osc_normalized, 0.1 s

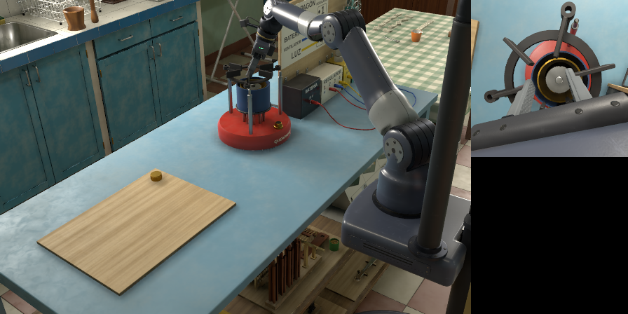R 711 -221 253, 34 20 -92, 50 -87 -1, 52. Base. Camera -326 1210 970, 53 -68 -51, -80 -60 -4

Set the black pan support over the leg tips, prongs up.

[0.002, -0.026, -0.002, 0.000, 0.000, 0.000, -0.03, 0.000, 0.000, 0.000]
